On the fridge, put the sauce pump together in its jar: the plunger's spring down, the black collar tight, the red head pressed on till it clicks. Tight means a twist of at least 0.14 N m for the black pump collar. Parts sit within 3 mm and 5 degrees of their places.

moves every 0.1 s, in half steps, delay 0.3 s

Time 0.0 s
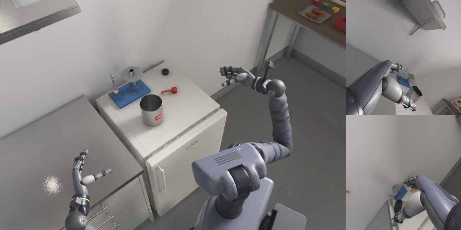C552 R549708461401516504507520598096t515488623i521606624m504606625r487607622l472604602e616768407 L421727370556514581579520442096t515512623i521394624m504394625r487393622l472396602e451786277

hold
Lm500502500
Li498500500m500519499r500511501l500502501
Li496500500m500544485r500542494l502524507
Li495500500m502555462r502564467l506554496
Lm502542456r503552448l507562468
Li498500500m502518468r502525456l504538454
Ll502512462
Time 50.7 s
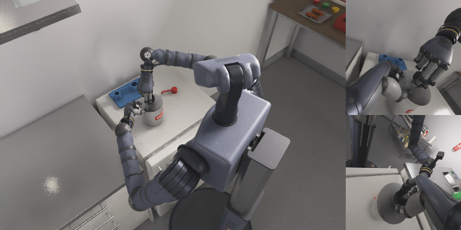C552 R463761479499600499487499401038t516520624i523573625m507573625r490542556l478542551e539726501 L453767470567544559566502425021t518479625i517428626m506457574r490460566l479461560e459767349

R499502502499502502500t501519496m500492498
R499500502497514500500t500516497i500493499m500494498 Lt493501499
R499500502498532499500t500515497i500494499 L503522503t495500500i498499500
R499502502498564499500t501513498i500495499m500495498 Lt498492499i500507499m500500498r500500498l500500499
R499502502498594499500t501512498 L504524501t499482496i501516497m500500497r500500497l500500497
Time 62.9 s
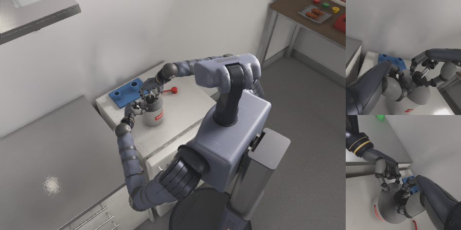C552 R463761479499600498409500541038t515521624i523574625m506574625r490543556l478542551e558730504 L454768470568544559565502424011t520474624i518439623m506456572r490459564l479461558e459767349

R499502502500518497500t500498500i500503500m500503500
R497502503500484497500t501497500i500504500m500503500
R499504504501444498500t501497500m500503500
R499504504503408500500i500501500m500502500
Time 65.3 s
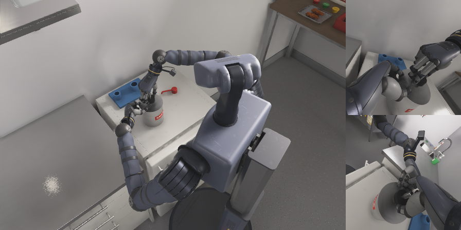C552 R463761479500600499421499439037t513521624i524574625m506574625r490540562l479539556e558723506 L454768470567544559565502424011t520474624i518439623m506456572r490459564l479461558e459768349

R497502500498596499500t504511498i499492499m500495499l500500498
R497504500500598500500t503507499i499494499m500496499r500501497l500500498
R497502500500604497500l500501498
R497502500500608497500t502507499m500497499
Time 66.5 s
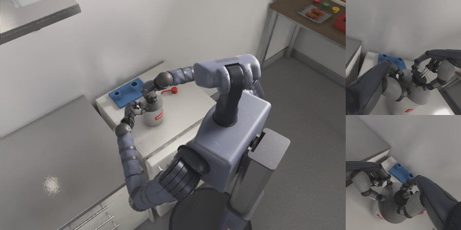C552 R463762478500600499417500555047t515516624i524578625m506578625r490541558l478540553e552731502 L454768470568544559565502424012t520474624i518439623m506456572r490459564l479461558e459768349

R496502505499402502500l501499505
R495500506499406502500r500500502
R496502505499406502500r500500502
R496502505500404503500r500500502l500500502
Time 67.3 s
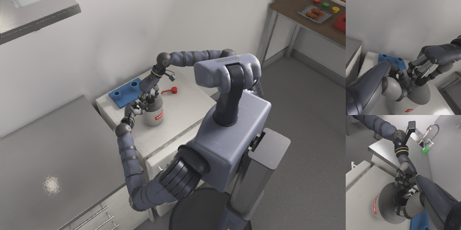C552 R463761479499600499435499424049t514515624i524579625m506579625r490541563l479539559e556722506 L454768470567544559566502424012t520474624i518439623m506456572r490459564l479461558e460767349

R496500502500442500500i500495500
R497502503501472498500t500504500i500496500m500495500
R497504503501490498500t500505499m500499499
Rt500518497i499493499m499494498r500500497l501501498
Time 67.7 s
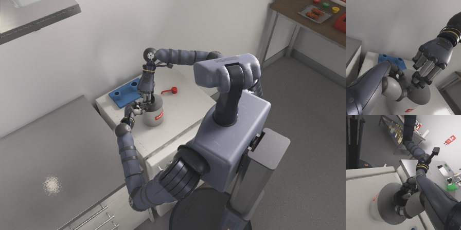C552 R463761479498600498483498402042t515518624i523575626m507575625r490540566l478539559e541722503 L454768470568544559565502424012t520474624i518439623m506456572r490459564l479461558e460767349

Rt501529492i499488497m499489496
Rt501527493r500500497l501501497
R497502503500510500500i499487497m500487497r500500497l501500497
R496502505500524500500t501523494i499488497m500489497r500500497e524498509
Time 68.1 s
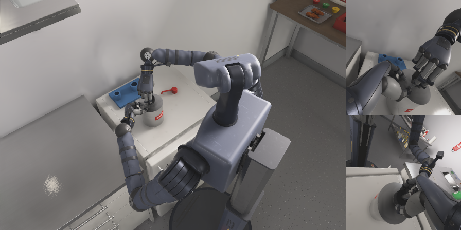C552 R463761479499600499487499401038t516520624i524573625m506574625r490540564l479539558e540722503 L454768470567544559565502424012t520474624i518439623m506456572r490459564l479461558e459767349

R498502506498554499500t501520495i499490498m500491498r500500497l500500498
R499504504498588499500t501516497i498492499m500492499r500500497l500500498
R499504504498604499500t500512498i498494499m500494499l500500498
R499504504498604499500t500510498i499495499m500495499r500501497l500501498e576490515
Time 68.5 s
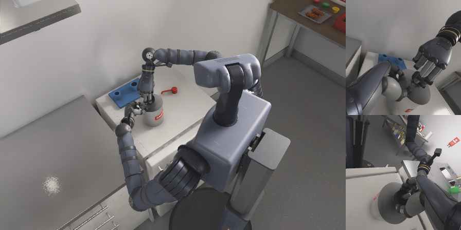C552 R463761479499600499467499405038t515521624i525573625m506574625r491540561l479539555e545722504 L454768470568544559565502424012t520474624i518439623m506456572r490459564l479461558e459767349

R497504503498600499500t500508499i499495499m500495499l500501498
R497504503498596499500t500507499i499496499m500496499e541520497
R497504503498594499500t501508499i499495499m500495499r499501499l500501499e520538488
R497504503498596499500t501510498i499494499m500494498
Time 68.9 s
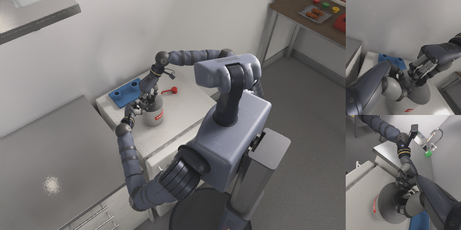C552 R463761479499600499412499453039t515520624i524574625m506575625r491541557l479540552e560721507 L454768470567544559565502424012t520474624i518439623m506456572r490459564l479461558e460767349

R497504503498600499500t501513498i499492499m500492498r499502499
R497504503498604499500t501515497
R497504503500608497500t501514498
R497502503500590497500t501506499i500497499m500497499
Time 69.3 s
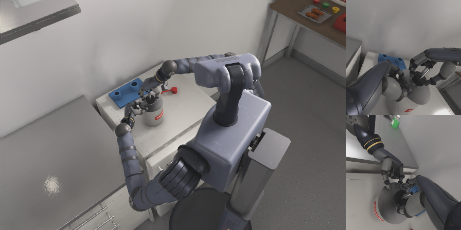C552 R463761479499600498402499521039t515520624i524574625m506575625r490542556l478541551e561728505 L454768470567544559565502424012t520474624i518439623m506456572r490459564l479461558e460767349

R497502503500558497500t500499500i500501500m500501500r500499500
R497502503500520497500t500498500i500502500m500502500
R497502503501488498500t500497500i500503500m500503500
R499504504501448498500t500497500i500503500m500503500
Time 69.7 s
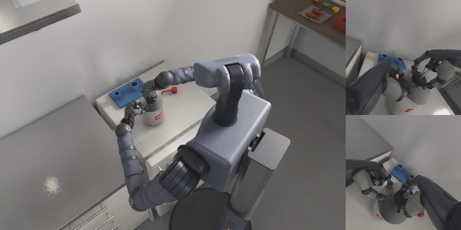C552 R463761479498600498433500575040t515519624i524574625m506575625r490542556l478541551e549734500 L454768470568544559565502424012t520475624i518439623m506456572r490459564l479461558e460767349

R499504504500412500500m500502500
R499502504500396500500t500498500r500499502l500499502e570458531
R499502504500396503500i500501500r500499506l500499503
R496500505500400503500r500499505l500499503e533458519
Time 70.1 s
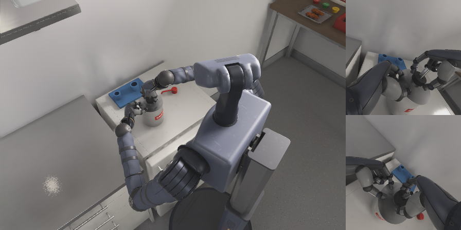C552 R463762479500600499413500549047t515516624i524577625m506579625r490541556l478541551e556731502 L454768470568544559565502424012t520475624i518439623m506456572r490459564l479461558e460767349

R496500505499404502500l501499505
R496500505499408502500r500500502
R496502505497406503500r500500502l501499504
R496502505497402503500r500500502l500500502
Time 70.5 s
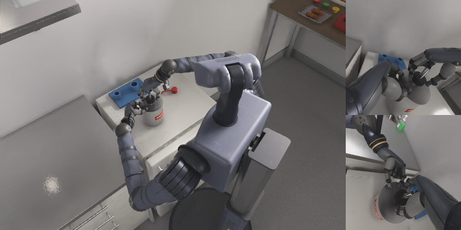C552 R463762479500600500405500470048t515515624i524578625m506579625r490540562l478540556e563723507 L454768470567544559565502424012t520474624i518439623m506456572r490459564l479461558e460767349

R495502503499398502500r500500502l500500502
R495502503502392501500t500501500i500499500r500500503
R495500503500408500500t500505500i500495500m500496500r500500502
R496502502500438500500
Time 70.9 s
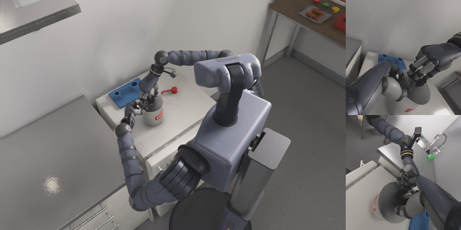C552 R463762479498600499449498414048t515515624i524578625m506579625r490540564l479539559e553723506 L454768470567544559566502424012t520475624i518439623m506456572r490459564l479461558e460767349

R497502503500476500500t500505500i500496500m500496500
R499502504501510498500t500506499i499497500
R499504504500548497500t501518496i499492498m500493498r500500498l500500498
R497504503498586499500t502528492i498486497m499488496r500500497l501500497e576502520
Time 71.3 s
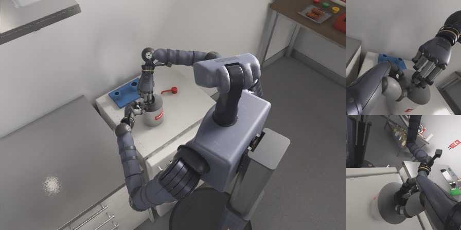C552 R463761479498600498483498402041t515518625i524575626m506575625r490540566l479539560e541722503 L454768470568544559565502424012t520475624i518439623m506456572r490459564l479461558e460767349

R497504503498604499500m499487496
R499502502498604499500i498485497r500500497l501501497
R497502503498598499500t502522494i499487497m500488497r500500497
R496502502498596499500t502519496i499489498m500490498l500500498e544520497
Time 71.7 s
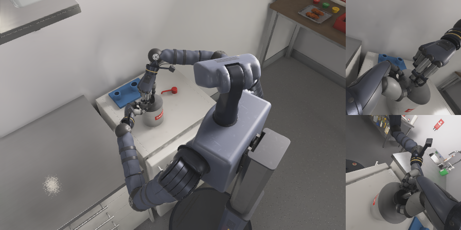C552 R463762479499600499436499423038t515521624i524574625m506575625r490540563l479539557e554723506 L454768470567544559565502424012t520474624i518439623m506456572r490459564l479461558e459768349

R496502502498596499500t502516496i499491498m500492498r500500497l500500498e520536488
R497502503498598499500t502513498i499492499m500493499l500500498
R497504503498598499500t502510498i499494499m500495499r500501497l500501498
R496504502498602499500t501509499l500501498
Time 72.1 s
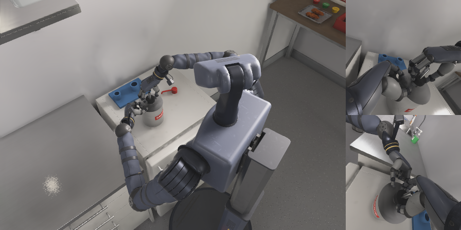C552 R463762479499600499401499484038t515521624i524573625m506574625r490540560l479540555e563726506 L454768470567544559565502424012t520475624i518438623m506456572r490459564l479461558e459768349

R496504502500608497500t501508499i499495499m500495499
R497502503500594497500t500504500i500497500m500498500
R497502503500564497500t500501500i500501500m500501500r500499501l500499501
R497502503500524497500t500499500i500502500m500502500
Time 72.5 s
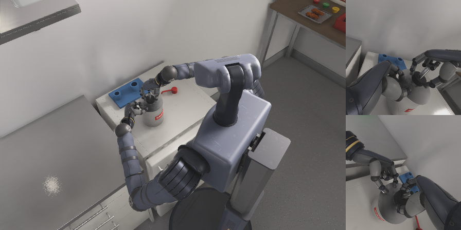C552 R463762479498600498417499555039t515520624i524574625m506575625r490541557l478541552e555733502 L454768470567544559565502424012t520475624i518438623m506456572r490459564l479461558e459767349

R497504503500490497500t501498500i500503500m500503500
R499504504501452498500t501496500i500504500m500504500
R499504504501416498500m500503500
R501502506500398500500m500501500r500500501
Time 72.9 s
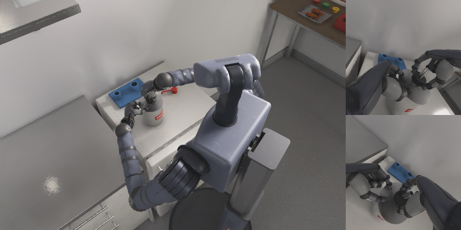C552 R463762479498600499432500573043t514518625i524576625m506577625r490540558l478540553e549735499 L454768470567544559565502424012t520475624i518438623m506456572r490459564l479461558e459768349

R499502504499396502500m500499500r500500503l501499503e556454527
R496502505500398503500r500500503l501499504
R496502505500402503500i499500500l500500503
R496502505499404502500r500500502l500500503
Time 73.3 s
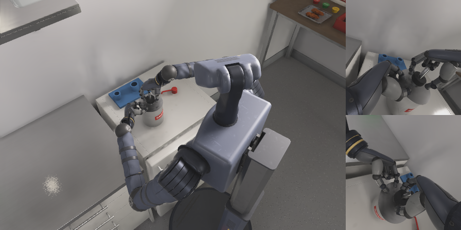C552 R463762479500600499401500514049t515515625i524579625m506579625r490540559l478540554e561728505 L454768470567544559566502424012t520475624i518438623m506456572r490459564l479461558e459767349

R496502505499404502500r500500502
R496500505499402502500r500500502
R495502503499398502500r500500502l500500502
R495502503500392500500t500501500i500499500m500499500r500501503
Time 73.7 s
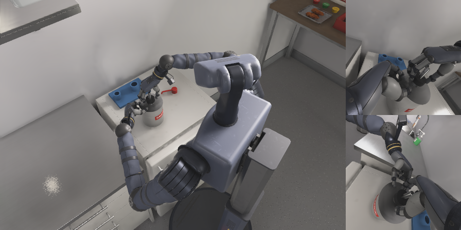C552 R463762479499600500416499446048t515515625i523579625m506579625r490540563l479539558e560724506 L454768470567544559566502424012t520475624i518438623m506456572r490459564l479461558e459767349

R496502502500408500500t500505500i500495500m500495500
R496502502500438500500
R497502503500468500500t500501500i500498500m500499500
R499502504500488500500t500508498i500498499m500498499r500500499l501500499
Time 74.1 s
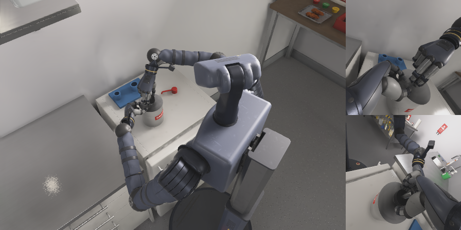C552 R463762479499600499473498404046t515516625i523577625m506577625r490540566l478539560e544724503 L454768470568544559565502424012t520475624i518439623m506456572r490459564l479461558e460767349

R499502504t501520495i499492498m500492497r500500497l501500497
Rt502530491i499486497m499486496
Rt503529492i499486497m499486496r500500497
R497502503500508500500t503529492i499484497m499485496r500500497l501500497
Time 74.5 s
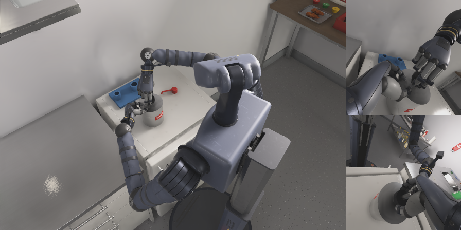C552 R463762479498600499487498401039t515520624i523574625m506574625r490541564l479539558e540724502 L454768470567544559565502424012t520475624i518439623m506456572r490459564l479461558e459768349

R497502503498522499500t503528492i499485497m500486496e519496508
R497502503500550497500t503524494i499488498m500489497r500500497
R497502503500586497500t502519496i499491499m500491498r499500497l500500498
R500502503498604499500t502515497i499493499m500493498l500500498
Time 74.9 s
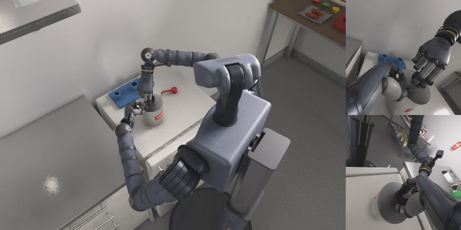C552 R463762479499600498480498402037t515521624i524573625m506573625r491540561l480539555e542723503 L454768470567544559565502424012t520475624i518438623m506456572r490459564l479461558e459767349

R500502503497602500500t501512498i499495499m500495499r500501497l500500498
R499504502498598499500t501507499i499496499m500497499r500501498l500501498
R499504502498596499500t502506499i499497499
R499504502498596499500t502508499i499495499m500496499r499501499
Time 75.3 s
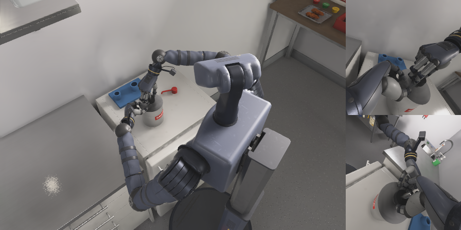C552 R463762479499600499423498436039t515520624i524574625m506574625r490540558l479539553e557724506 L454768471567544559565502424012t520475624i518438623m506456572r490459564l479461558e460767349

R499504502498596499500t502512498i499493499m500493498r500502499l500501500e503522493
R496504502500598497500t503518496i499490498m500490497
R496504502500604497500t503520495i499489498l500501499
R496502502500610497500t503519496
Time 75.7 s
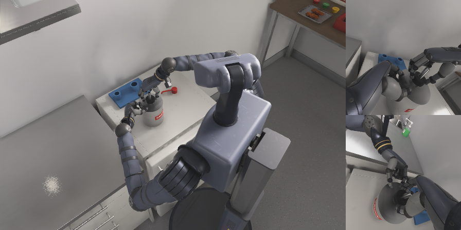C552 R463762479499600498400499501039t515520624i524575625m506574625r490542557l479541552e563725506 L454768471568544559565502424012t520475624i518438623m506456572r490459564l479461558e459767349

R497502500501592498500t501509498i499495499m500496499
R496502502501562498500t499500500i500501500m500501500l500500501
R496502502500524497500t500498500i500502500m500502500
R497502503500492497500t500497500i500503500m500503500
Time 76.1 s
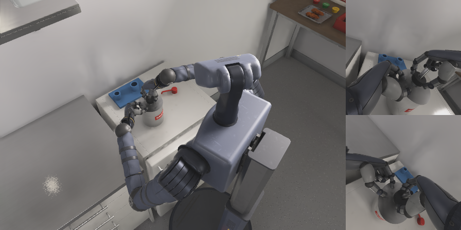C552 R463762479498600498426500568038t515520624i524574625m506574625r490543556l478541551e552733501 L454768470568544559565502424012t520475624i518438623m506456572r490459564l479461558e459768349

R499502504501452498500t501497500i500503500m500503500
R499504504501414498500e564466529
R499502504502398501500t500498500i500501500m500501500r500499501l500499501
R499502504500396503500t500499500r500498503e555456524
